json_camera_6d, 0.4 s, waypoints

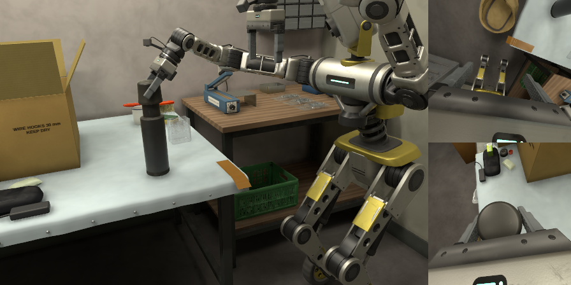R -222 -162 1096, -58 81 2, -38 -29 88, 77. L 140 -239 944, 4 94 34, -47 -28 84, 110. Camera 500, -5 -94 -34
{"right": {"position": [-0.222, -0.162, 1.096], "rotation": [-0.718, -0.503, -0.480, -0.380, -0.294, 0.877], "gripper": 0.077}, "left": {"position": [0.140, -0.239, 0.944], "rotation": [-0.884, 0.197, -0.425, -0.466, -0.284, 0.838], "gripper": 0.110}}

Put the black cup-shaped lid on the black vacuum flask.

{"right": {"position": [-0.220, -0.130, 1.107], "rotation": [-0.718, -0.503, -0.480, -0.381, -0.293, 0.877], "gripper": 0.067}, "left": {"position": [0.140, -0.239, 0.944], "rotation": [-0.884, 0.197, -0.424, -0.466, -0.285, 0.838], "gripper": 0.110}}
